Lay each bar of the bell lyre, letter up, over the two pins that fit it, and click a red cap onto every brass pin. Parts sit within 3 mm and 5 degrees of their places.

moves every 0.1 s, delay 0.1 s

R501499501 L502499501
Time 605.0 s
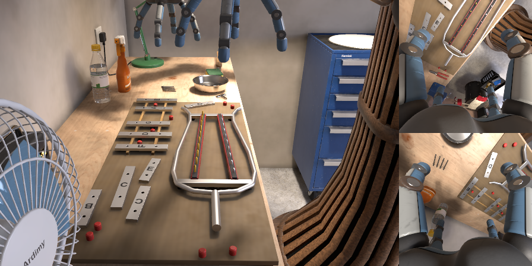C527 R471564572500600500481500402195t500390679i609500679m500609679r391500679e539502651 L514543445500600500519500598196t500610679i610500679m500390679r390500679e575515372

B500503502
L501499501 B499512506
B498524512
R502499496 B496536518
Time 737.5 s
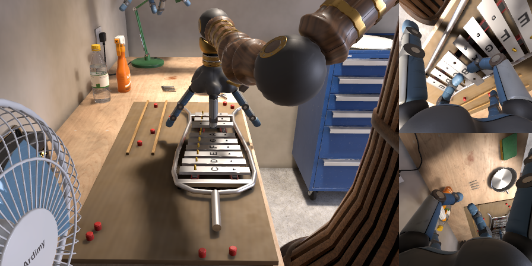C527 R457550629500600500552500414022t500479679i646500658m500521679r356500659e562488638 L509613488501600502497502400018t500518663i629500671m500480664r374500672e533542385

L501506499r504500502
L501505499r506500503
L501504499
L501503499r505500502
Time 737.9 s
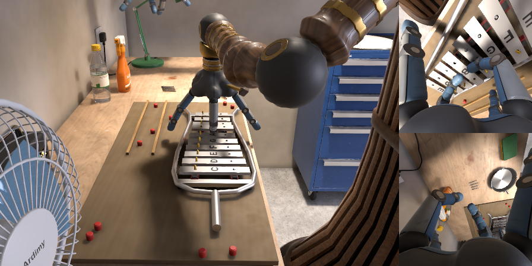C527 R457550629500600500552500414022t500479679i646500658m500521679r356500659e562488638 L509615488501600502497502400018t500518663i629500671m500480664r379500675e534543385

L501502499
Lr504500502
hold
L501499499
hold
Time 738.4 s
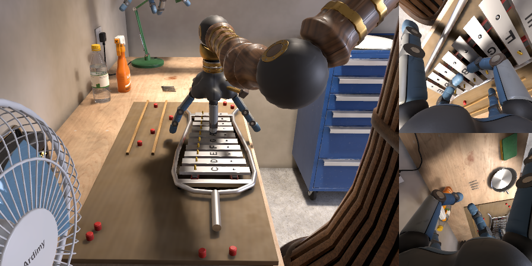C527 R457550629500600500552500414022t500479679i646500658m500521679r356500659e562488638 L509616488501600502497502400018t500518663i629500671m500480664r384500677e534543386

hold
Lt500491493m500515490
Lt500499500m500501500
Lt500501500m500499500
Lt500502500m500498500
Lt500503500m500497500
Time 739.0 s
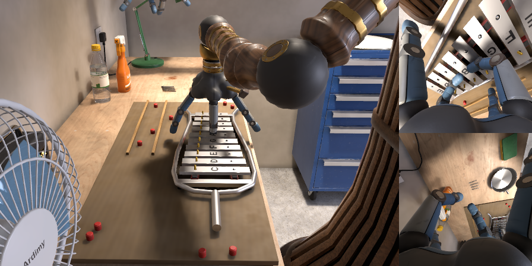C527 R457550629500600500552500414022t500479679i646500658m500521679r356500659e562488638 L509616488501600502497502400019t500518663i629500671m500480664r384500677e534543386

Lt500507500i507500495m500494500r488500493
Lt500508499m500494499r483500491
Lt500508500i506500495r477500486
L501500499t500505500i506500496r484500489
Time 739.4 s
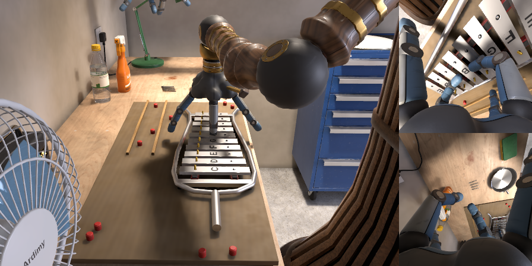C527 R457550629500600500552500414022t500479679i646500658m500521679r356500659e562488638 L509616488501600502497502400032t500526663i634500668m500474663r370500670e534543386

Lt500501500i506500495r491500492
R502499495 L501499499r495500496
R502501490 L501497499t500499501i505500496r495500496
R502505483 L501493499i505500496r494500494
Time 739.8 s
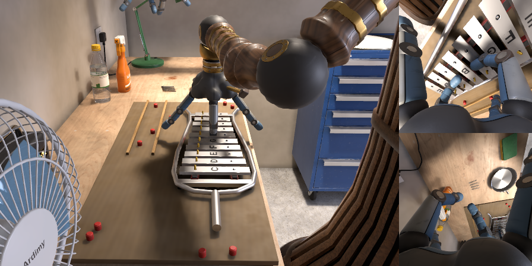C527 R457551628500600500552500414022t500479679i646500658m500521679r356500659e562489638 L509616488501600502497502400036t500528663i636500666m500473663r360500663e534543386

R502510475 L501489499t500499500i505500496
R502515466500499500500 L501484498i505500496
R502520459e492513492 L500477495i505500496e493490497
R503524455e491514491 L497470489i505500496e492486492
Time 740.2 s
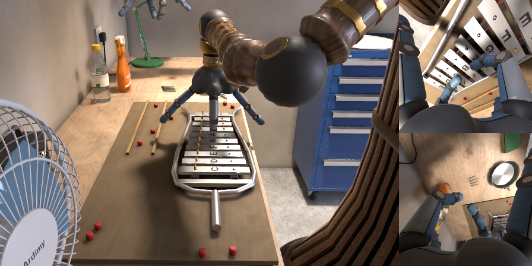C527 R458556616500600500552500415022t500479679i646500658m500521679r356500659e560494636 L509610488501600502497502400035t500527663i641500662m500473663r355500658e533541384

R503525454 L493466482i504500496r499500500e494484486
R503526453500499500500 L489466473i503500497e497483480
R503528452 L485468466e500482475
R503529453 L484473460e503483472
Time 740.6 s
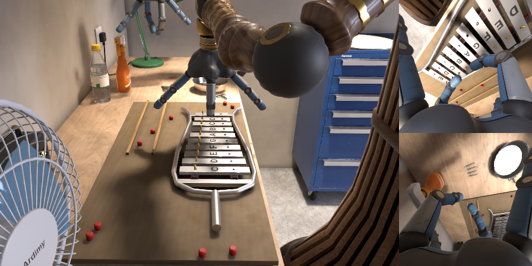C527 R458568596500600500553500415022t500479679i646500658m500521679r356500659e556501632 L504596479500600502497502400035t500527663i645500658m500473663r353500657e532534375

R503529455 L483477457e506483470
R503530456499499501500 L481482456
R503531456 L481485455499500500500
R504533457500499500500 L481487454
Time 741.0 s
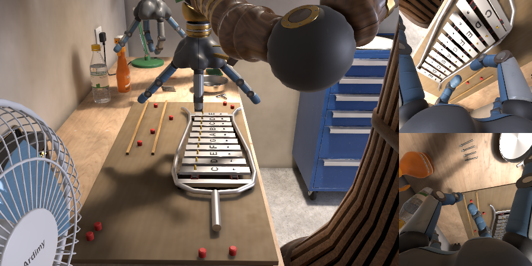C527 R458582577500600500554500416022t500479679i646500658m500521679r356500659e551510625 L496587461501600503497503400035t500527663i646500658m500473663r354500657e536527361

R503533457 L480488454
R502533461e486516478 L480491453
R502532467 L480492453
R502529474 L481493454499500501500e512486479
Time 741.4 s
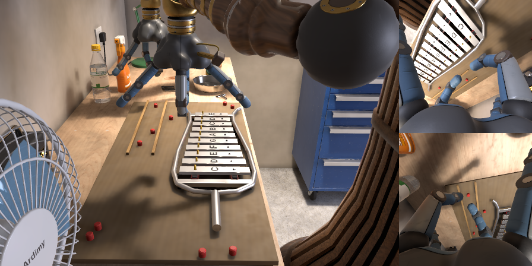C527 R459597559500600500554500416022t500479679i646500658m500521679r356500659e546518616 L486582441501600502497502400035t500527663i646500658m500473663r354500657e542522350

R503526481 L480495454e511486481
R502520489 L480496454e511488483
R502514494 L481498454e510490486
R501508499 L482499457e508491489
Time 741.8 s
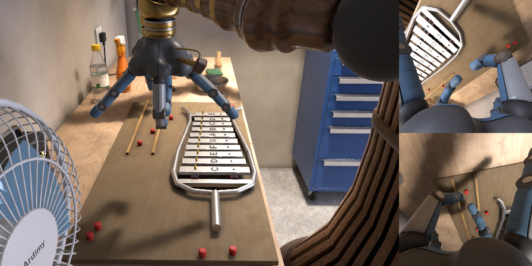C527 R459608552500600500554500416022t500479679i646500658m500521679r356500659e544523611 L477581420500600502497502400035t500527663i646500658m500473663r354500657e548516341

L484500462e506493492
L487501468e504495494
L489502474
R501499500 L492503481
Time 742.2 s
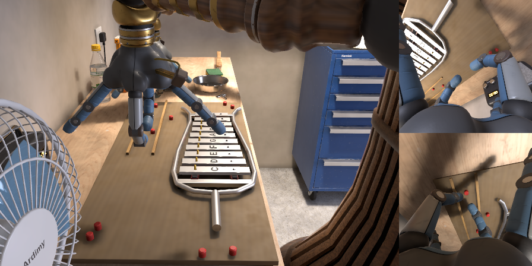C527 R459609551500600500554500416022t500479679i646500658m500521679r356500659e545524611 L470581405500600502497502400035t500527663i646500658m500473663r354500657e552514338

L495504488
L498503494
hold
hold
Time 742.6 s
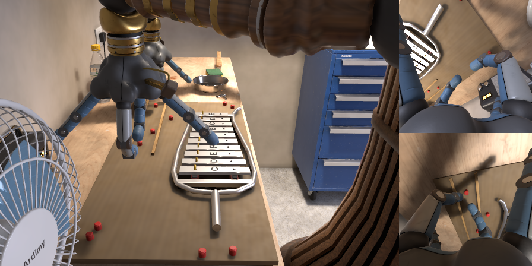C527 R459609551500600500554500416022t500479679i646500658m500521679r356500659e544524611 L467583400500600501497501400035t500527663i646500658m500473663r354500657e552514337

hold
L501499500499500500500
R501499501 L501499500
R501500502
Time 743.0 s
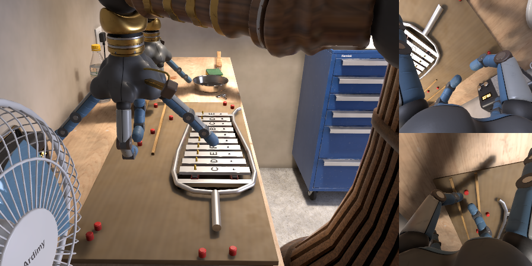C527 R459609551500600500554500416022t500479679i646500658m500521679r356500659e544524611 L467583399500600501497501400035t500527663i646500658m500473663r354500657e552514337

hold
hold
hold
Lt500503503m500496503
Lt500521513m500479513
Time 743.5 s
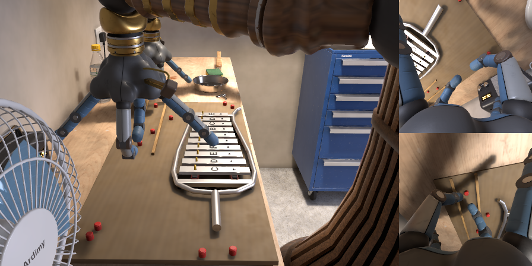C527 R459610552500600500554500416022t500479679i646500658m500521679r356500659e545524611 L467583400500600500497500400036t500528664i646500658m500472664r354500657e552514337

Lt500547519m500456518
R501499501 Lt500564513m500437513
Lt500553502m500443503
Lt500535496m500461497
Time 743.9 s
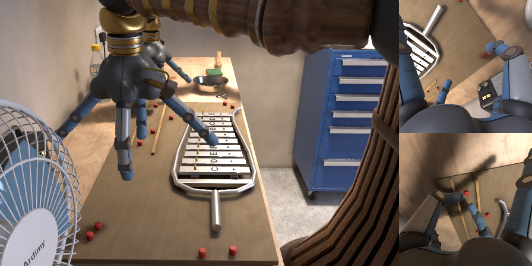C527 R459609552500600500554500416022t500479679i646500658m500521679r356500659e545524611 L467583400500600501497501400166t500594682i646500658m500409682r354500657e552514337

hold
hold
hold
hold
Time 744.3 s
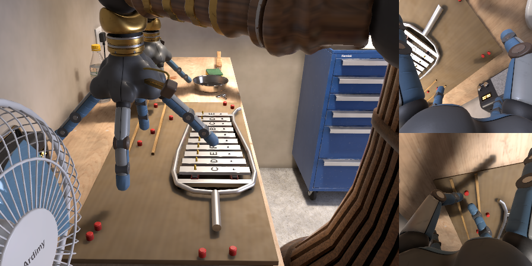C527 R459609552500600500554500416022t500479679i646500658m500521679r356500659e545524611 L467583400500600501497501400196t500610679i646500658m500391679r354500657e552514337

hold
R502503501500499500500 Lt500492500m500504499
R503507501 Lt500487500m500510499
R503512501 Lt500489500m500511500
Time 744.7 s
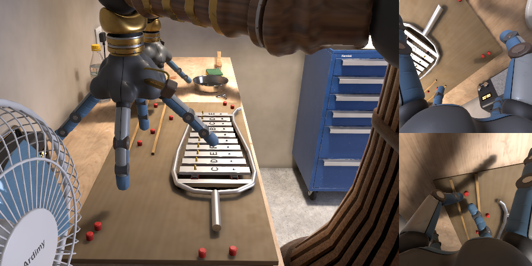C527 R459611552500600500555500417022t500479679i646500658m500521679r356500659e545524611 L467583400500600501497501400186t500602679i646500658m500396679r354500657e552514337

R503515501 Lt500492500m500511500
R502515501 Lt500494500m500512500
R501513501 Lt500495500m500511500
R501511501 Lt500495500m500511500
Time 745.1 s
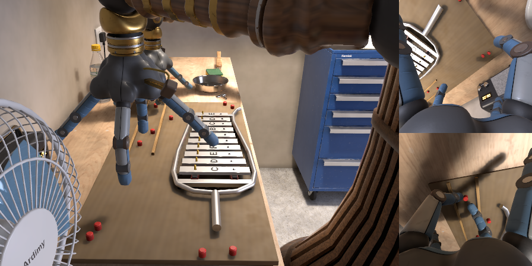C527 R460618552500600500555500417022t500479679i646500658m500521679r356500659e546527609 L467583400500600501497501400161t500592679i646500658m500411679r354500657e552514337

R502509500 Lt500494500m500512500
R501505500 Lt500493500m500512500
R501502500 Lt500492500m500512500
Lt500492500m500512500
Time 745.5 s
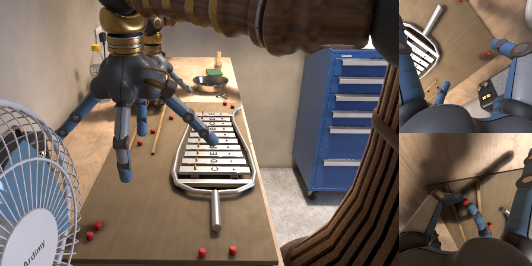C527 R460620552500600500555500417022t500479679i646500658m500521679r356500659e546529609 L467583400500600501497501400139t500584679i646500658m500426679r354500657e552514337

Lt500492500m500512500
Lt500492500m500512500
Rt500499500 Lt500492500m500512500
Lt500491500m500512500
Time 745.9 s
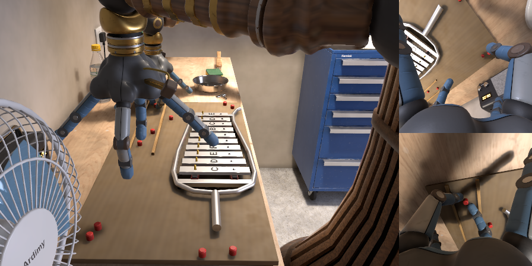C527 R460620552500600500555500417022t500479679i646500658m500521679r356500659e546529609 L467583400500600501497501400113t500573679i646500658m500440679r354500657e552514337

Lt500489500m500512500
Rt500499501m500501501 L501499501t500488500m500513500
L501499502t500488500m500513500
Lt500487500m500513500
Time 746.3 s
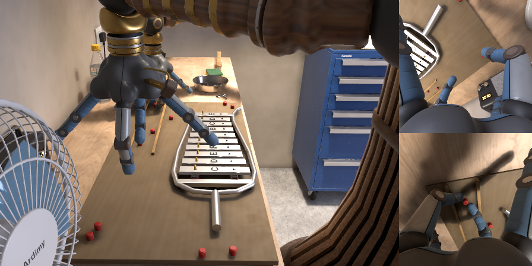C527 R460620552500600500555500417022t500479679i646500658m500521679r356500659e546529609 L467583400500600501497501400083t500558679i646500658m500456679r354500657e552514338

Lt500487500m500513500
Rm500502501 Lt500487500m500513500
Lt500487499m500513499
Lt500487499m500508499
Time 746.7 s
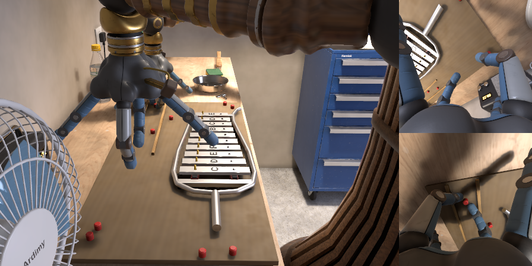C527 R460620552500600500555500417022t500479679i646500658m500521679r356500659e546529609 L467583400500600501497501400050t500541679i646500658m500471679r354500657e552514338

Lt500487500m500506500
Rt500505500m500496500r498500498 Lt500489500m500504500
Rm500495500 Lt500489500
Rt500506500 Lt500494497i498500502m500512495r501500501
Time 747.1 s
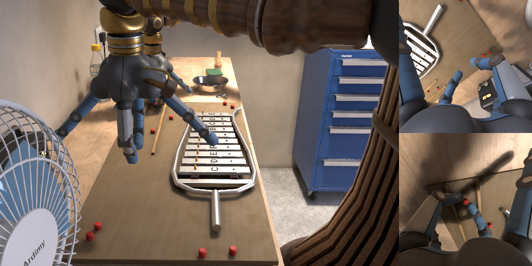C527 R460620552500600500555500417017t500482679i646500658m500519679r356500660e546529609 L467583400500600501497501400029t500526679i646500658m500478679r354500657e552514338

Rt500505500m500494500 Lt500499500i501500500m500501500r501500500
Rt500505500m500494500 Lt500498500m500502499
Rm499493499 Lt500490496i497500502m500512493r502500502
Rt500503498i499500501m499494497r498500498 Lt500500501i499500500m500497501r496500497
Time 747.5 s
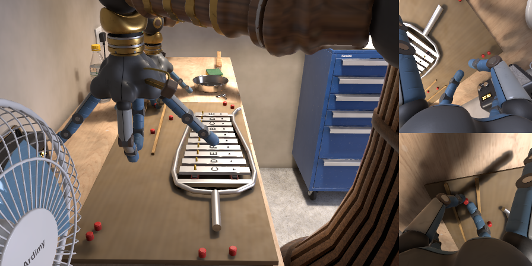C527 R460620552500600499555500417010t500486680i646500658m501516681r357500660e546528609 L467583400500600501497501400015t500520677i644500659m500485676r359500662e552514338

Rt500504497i496500503m499494495r501500501 Lt500499500i501500499m500501500
Rt500503497i495500505r503500502 Lt500504503i503500497m500491505
Ri495500504r503500502 Lt500501501i503500497r497500497
R500498502i493500505r503500502 Li505500496r497500497
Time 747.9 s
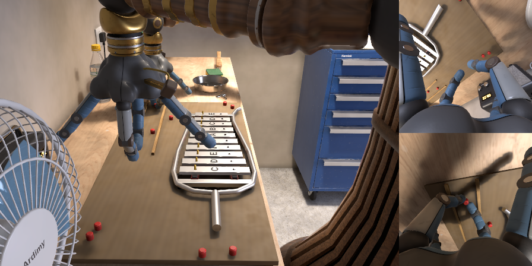C527 R460620552500600500555500417010t500487678i641500662m500516679r360500663e546529609 L467583400500600501497501400021t500521679i640500663m500481678r356500660e552514338

R501493502i494500505m500494498r506500504 Li503500497
R503486500t500503499i494500504r507500505 Li503500497r496500496
R505480497 Li505500496
R512477491500499500500e498491504 Li503500497
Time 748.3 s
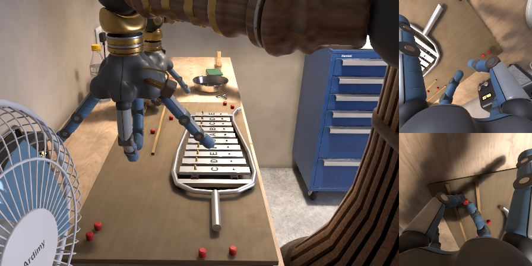C527 R461615552500600500555500416010t500486679i633500668m500516679r367500667e546527610 L467583400500600500497500400023t500521679i639500663m500479679r357500660e552514338

R521478484500498500500i499500501e500493505 Li503500497
R529481478500498500500e502498504 Li505500496
R534484473500498500500 Li509500492
R537488470500497499500
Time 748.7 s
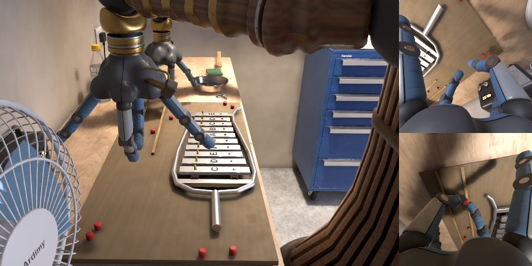C527 R472607542499600500557501418010t500486679i632500668m500516679r368500668e549526614 L467583400500600501497501400023t500521679i642500661m500479679r357500660e552514338

R538492469500497499500 Li505500496
R538495470500497499500
R538498470500497499500 Li501500499
R536500472500498499500
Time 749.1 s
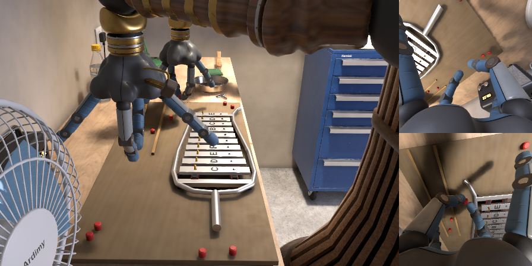C527 R488604529499600501561501421010t500486679i632500668m500516679r368500668e551529612 L467583400500600501497501400023t500521679i646500657m500479679r357500660e552514338

R531501475500498499500
R527503479500498499500
R522504483499498500500e498505494
R516504488
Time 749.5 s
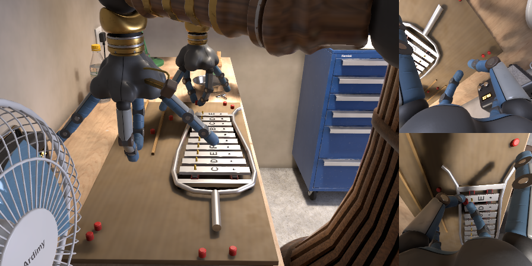C527 R499606519499600500563501422010t500486679i632500668m500516679r368500668e551533610 L467583400500600501497501400023t500521679i646500657m500479679r357500660e552514338

R510505494
R505504497
hold
hold
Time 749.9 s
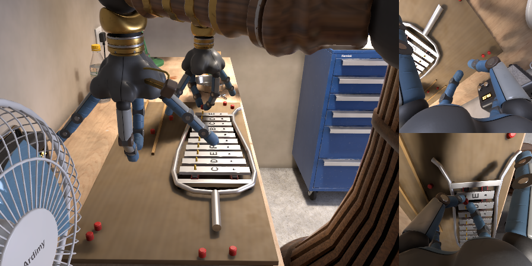C527 R502607517499600500563500423010t500486679i632500668m500516679r368500668e551534609 L467583400500600501497501400023t500521679i646500657m500479679r357500660e552514338

hold
R501500502500500499500
R501501502
R501502501
R501504501
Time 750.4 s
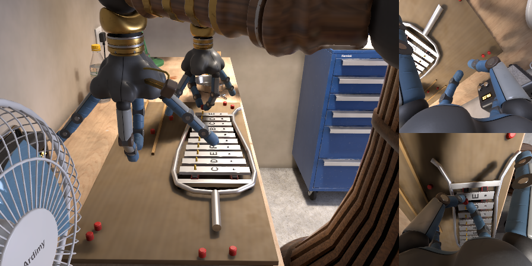C527 R502608517500600500563500423010t500486679i632500668m500516679r368500668e551534609 L467583400500600501497501400023t500521679i646500657m500479679r357500660e552514338

R501504501
R501504501
R501505501
R501505501
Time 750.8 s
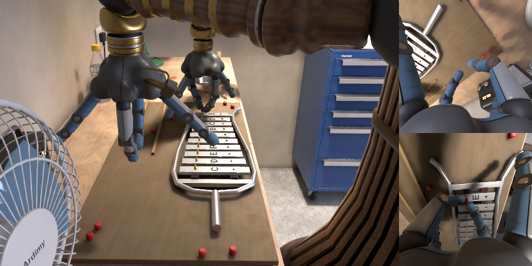C527 R502610517500600500563500423010t500486679i632500668m500516679r368500668e551535609 L467583400500600501497501400023t500521679i646500657m500479679r357500660e552514338

hold
Ri499500500m501495498
hold
hold
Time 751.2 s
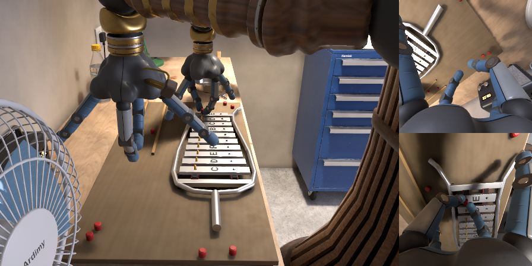C527 R502611517500600500563500423010t500486679i631500669m500516680r368500668e551535608 L467583400500600501497501400023t500521679i646500657m500479679r357500660e552514338

Rt500502499m501497498
Rt500499500m499500500
Rm500501500
Rt500498500m500502500
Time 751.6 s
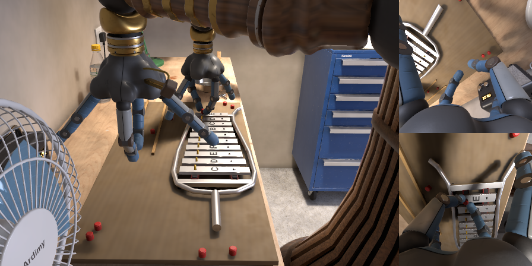C527 R502611517500600500563500423012t500485679i631500669m500517680r368500668e551535609 L467583400500600501497501400023t500521679i646500657m500479679r357500660e552514338

Rt500498500m500502500
Rt500497500m500503500
Rt500495500i506500496m500504500r494500496
Ri510500493m500503499r491500493
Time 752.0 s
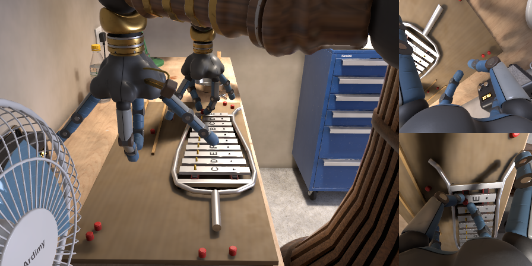C527 R502611517500600500563500423017t500482679i631500668m500519680r368500668e551535609 L467583400500600501497501400023t500521679i646500657m500479679r357500660e552514338

Ri510500493r490500492
Ri508500494r492500494
R502497501i505500495r495500496
R502492501i503500497
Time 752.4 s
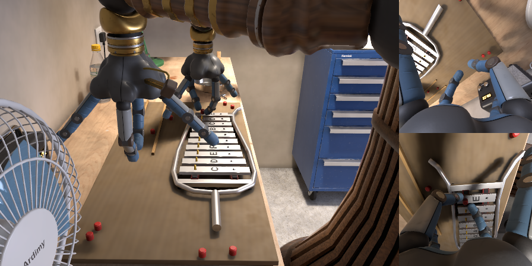C527 R502611517500600500563500423023t500479679i643500660m500522679r356500659e552535609 L467583400500600501497501400023t500521679i646500657m500479679r357500660e552514338

R497486502500501500500r499500499
R489482503500503500500i502500499m500499500
R478484506500506500500
R465490510500510500500
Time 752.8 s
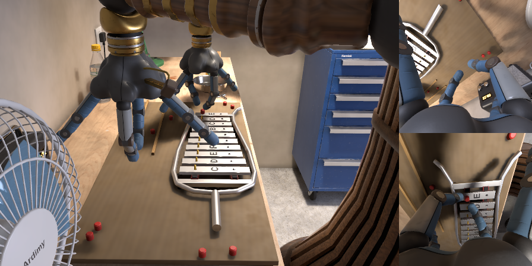C527 R498605518500600500561500421023t500479679i646500657m500522679r355500658e549532609 L467583400500600501497501400023t500521679i646500657m500479679r357500660e552514338

R459496512500511501500
R461502511500511501500
R467507509500510501500
R475510507500507501500
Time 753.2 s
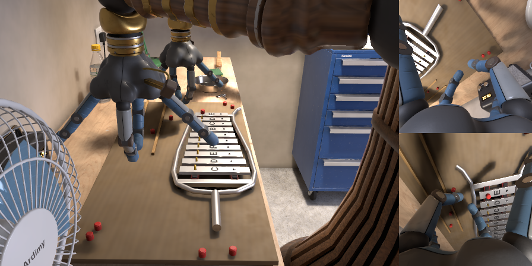C527 R481604523501600500547500412022t500479679i646500658m500521679r354500658e545531605 L467583400500600500497500400023t500521679i646500657m500479679r357500660e552514338

R484511506500505501500
R492510503
R497507502
hold
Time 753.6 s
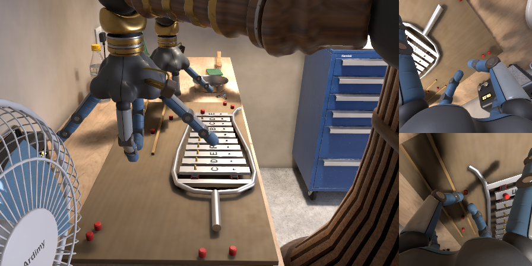C527 R475609524501600500542500409022t500479679i646500658m500521679r354500658e544533602 L467583400500600501497501400023t500521679i646500657m500479679r357500660e552514337

R501500501500500501500
hold
hold
R502503501
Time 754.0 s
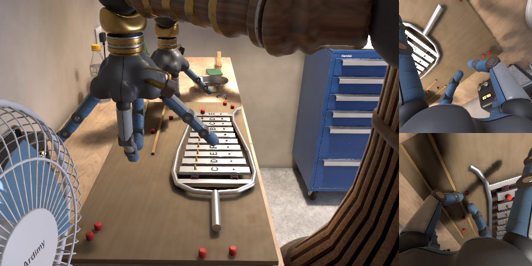C527 R474609524500600500542500409022t500479679i646500658m500521679r354500658e544533603 L467583400500600501497501400023t500521679i646500657m500479679r357500660e552514338

R503508501500501500500
R504512501
R503515502e501503497
R502516502
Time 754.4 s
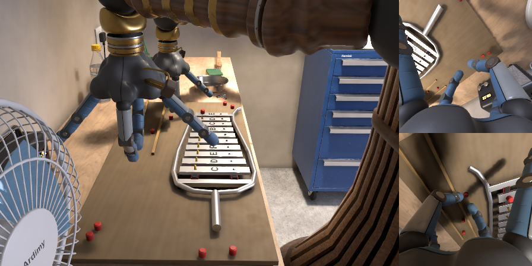C527 R475613525500600500541500409022t500479679i646500658m500521679r354500658e545534602 L467583400500600501497501400023t500521679i646500657m500479679r357500660e552514338

R501514501
R502511500
R501508500
R501505501
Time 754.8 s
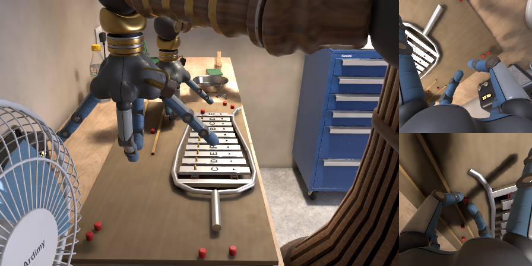C527 R475619525500600500541500409022t500479679i646500658m500521679r354500658e546536601 L467583400500600501497501400023t500521679i646500657m500479679r357500660e552514338

R501503501
hold
Rt500499500
L501499501
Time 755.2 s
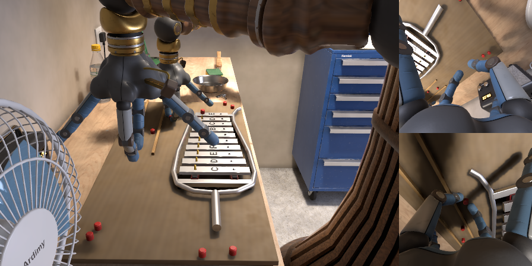C527 R475620525500600500541500409022t500479679i646500658m500521679r354500658e546536601 L467583400500600501497501400023t500521679i646500657m500479679r357500660e552514338

Rm499501500
Rt500502500m500498500
Rt500504500m500496500
Rt500505500
Rt500505500m500495500
Rt500505500m500495500
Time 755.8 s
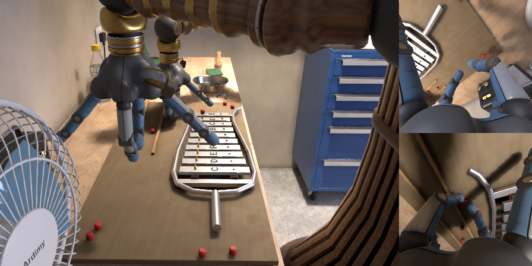C527 R475620524500600500541500409014t500484679i646500658m501518679r354500658e546537601 L467583400500600501497501400023t500521679i646500657m500479679r357500660e552514338

Rt500505500m499494500
R501502503t500503500m499496499
Rt500503498i499500501m499494497r502500502
Ri496500504m500494496r507500505
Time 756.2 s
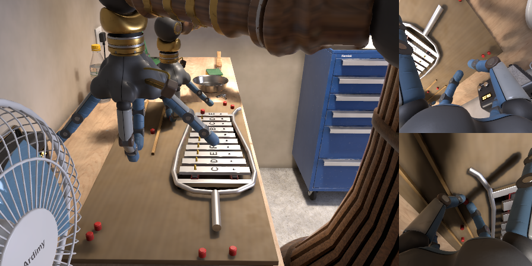C527 R475620524500600500541500409011t500487679i646500658m500517680r355500658e546537601 L467583400500600501497501400023t500521679i646500657m500479679r357500660e552514338

Rt500504498i494500505m500492496r507500506
R500501503r507500506
R501497503i495500504r507500505
R501492502i495500504r504500503
